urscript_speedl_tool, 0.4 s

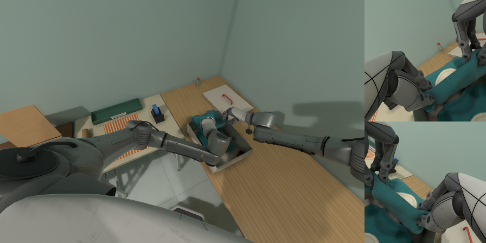R 256 658 516, -31 92 23, -57 -37 73, 1, tips 17 39 135, 27 55 136, 7 58 137, -11 52 131. L 144 658 461, 1 92 39, 23 37 -90, 1, tips 16 -38 136, 26 -55 136, 9 -57 138, -11 -52 132. Base. Head 18 52. Camera 815, 0 79 61, 100 0 0

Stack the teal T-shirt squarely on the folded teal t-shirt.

speedl(in_tool([0.002, -0.034, 0.019, 0.00, 0.00, 0.00]), a=5) # right
rq_move(255) # right
set_thumb([0.000, 0.000, 0.000]) # right
set_index([0.000, 0.000, 0.000]) # right
set_middle([0.000, 0.000, 0.000]) # right
set_ring([0.000, 0.000, 0.000]) # right
speedl(in_tool([0.004, 0.033, 0.021, 0.00, 0.00, 0.00]), a=5) # left
rq_move(255) # left
set_thumb([0.000, 0.000, 0.000]) # left
set_index([0.000, 0.000, 0.000]) # left
set_middle([0.000, 0.000, 0.000]) # left
set_ring([0.000, 0.000, 0.000]) # left
set_base([0.000, 0.000, 0.000])
set_head([0.00, 0.00])
